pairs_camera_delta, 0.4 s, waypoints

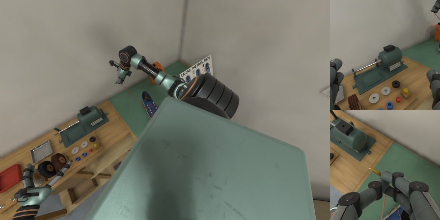R -303 -189 736, -51 38 77, 21 -82 53, 0, tips 0 -2 145, 12 2 148, -12 2 146. L -537 260 514, -20 -71 68, 97 -2 26, 126, tips 0 75 145, 12 -74 147, -12 -74 147. Base. Head -62 57. Camera 1649, 0 -54 -84

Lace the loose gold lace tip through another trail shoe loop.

R: position x=-10 y=-62 z=-84 rotation rx=+3.1 ry=-9.6 rz=-0.1 grip=+1 thumb thumb_x=+0 thumb_y=+21 thumb_z=-13 index index_x=+0 index_y=-19 index_z=-10 middle middle_x=+0 middle_y=-14 middle_z=-7 | L: position x=+0 y=+0 z=+0 | head pan=+0.1 tilt=+0.0
